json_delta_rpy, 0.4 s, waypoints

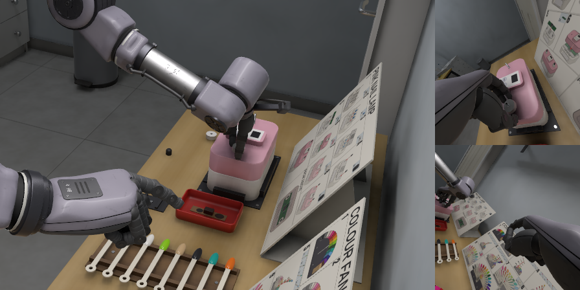R 329 -200 292, 35 33 -88, 64 60 48, 0, tips 32 78 95, 26 110 122, 5 41 64, -11 37 59, -27 36 54. L 326 324 115, 1 -1 -100, 32 -95 2, 34, tips 15 -23 124, 23 -72 126, 5 -71 125, -11 -40 66, -27 -38 59. Base. Camera 539 -686 759, -21 82 -53, 95 30 10

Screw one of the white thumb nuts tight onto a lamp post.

{"right": {"position": {"x": 0.6, "y": 0.1, "z": 0.1}, "thumb": {"thumb_x": 0.0, "thumb_y": 0.8, "thumb_z": 0.0}, "index": {"index_x": 0.3, "index_y": 0.1, "index_z": 0.0}, "middle": {"middle_x": 0.0, "middle_y": 0.0, "middle_z": -0.1}, "ring": {"ring_x": 0.1, "ring_y": -0.2, "ring_z": -0.2}, "little": {"little_x": 0.1, "little_y": 0.0, "little_z": -0.1}}, "left": {"position": {"x": 2.1, "y": 1.4, "z": 1.5}, "rotation": {"roll": 0.4, "pitch": 1.0, "yaw": 41.7}, "thumb": {"thumb_x": 0.0, "thumb_y": 0.5, "thumb_z": 0.0}, "index": {"index_x": -0.1, "index_y": -0.4, "index_z": -0.5}, "middle": {"middle_x": 0.0, "middle_y": -0.6, "middle_z": 0.0}, "ring": {"ring_x": -0.1, "ring_y": -0.1, "ring_z": -0.2}, "little": {"little_x": -0.3, "little_y": 0.1, "little_z": 0.1}}, "base": {"forward": 0.0, "left": 0.1, "turn_left": 0.0}}
